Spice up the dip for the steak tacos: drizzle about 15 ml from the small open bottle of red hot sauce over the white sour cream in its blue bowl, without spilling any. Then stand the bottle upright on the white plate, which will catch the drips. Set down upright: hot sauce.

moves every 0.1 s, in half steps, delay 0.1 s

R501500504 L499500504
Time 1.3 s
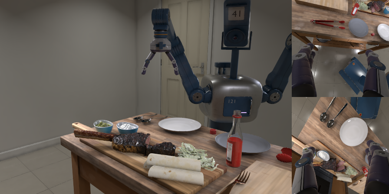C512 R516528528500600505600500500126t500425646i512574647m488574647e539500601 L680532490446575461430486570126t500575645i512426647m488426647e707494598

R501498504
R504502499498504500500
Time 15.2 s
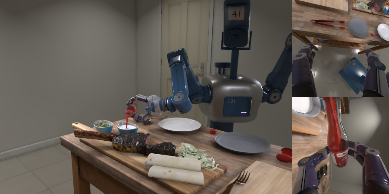C512 R484568519411521540480402509038t500468645i512524646m488524646e541515570 L680532490446575461430486570126t500575645i512426647m488426647e707494598

hold
hold
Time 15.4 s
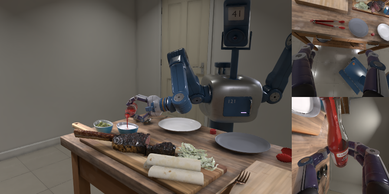C512 R484568519411521540481402509038t500468645i512524646m488524646e541515570 L680532490446575461430486570126t500575645i512426647m488426647e707494598

hold
hold
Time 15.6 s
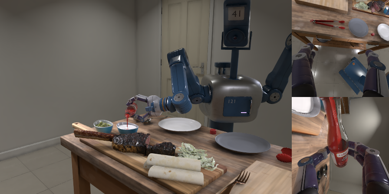C512 R484568519411521540481402509038t500468645i512524646m488524646e541515570 L680532490446575461430486570126t500575645i512426647m488426647e707494598

hold
hold
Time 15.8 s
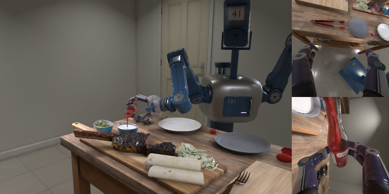C512 R484568519411521540481402509038t500468645i512524646m488524646e541515570 L680532490446575461430486570126t500575645i512426647m488426647e707494598

hold
hold
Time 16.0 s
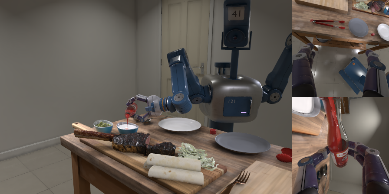C512 R484568519411521540480402509038t500468645i512524646m488524646e541515570 L680532490446575461430486570126t500575645i512426647m488426647e707494598

hold
hold
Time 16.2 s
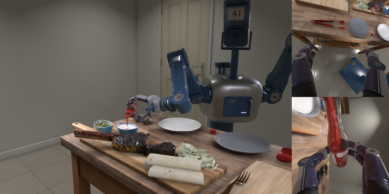C512 R484568519411521540480402509038t500468645i512524646m488524646e541515570 L680532490446575461430486570126t500575645i512426647m488426647e707494598

R499500506496500499500
R499504506492502499500
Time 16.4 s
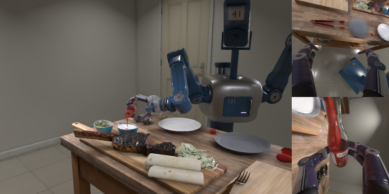C512 R484568519411521540480402509038t500468645i512524646m488524646e541515570 L680532490446575461430486570126t500575645i512426647m488426647e707494598

R499510506486502499500
R501512506479500502500
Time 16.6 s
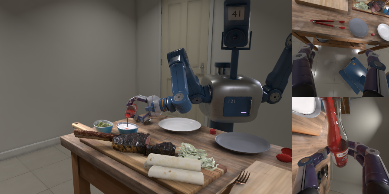C512 R484569519411523539480403511038t500468645i512524646m488524646e541515570 L680532490446575461430486570126t500575645i512426647m488426647e707494598

R501504506471500503500
R501490506465500502500
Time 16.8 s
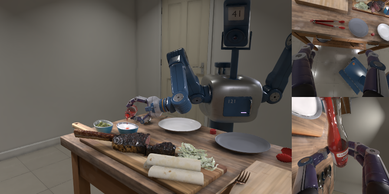C512 R484571518411525538481404518038t500468645i512524646m488524646e541514571 L680532490446575461430486570126t500575645i512426647m488426647e707494598

R504480509463500501500
R506476509463502503500
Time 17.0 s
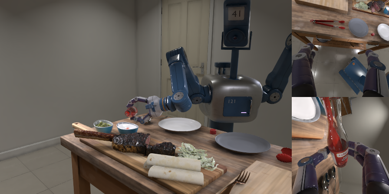C512 R485570518411530533481407532038t500468645i512524646m488524646e540512575 L680532490446575461430486570126t500575645i512426647m488426647e707494598

R508476510462502505500
R511476508462502505500
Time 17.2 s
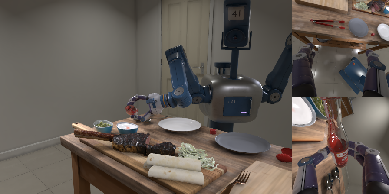C512 R485569519410532531482411541038t500469645i512524646m488524646e540511577 L680532490446575461430486570126t500575645i512426647m488426647e707494598

R515478509462502505500
R519480509462504507500
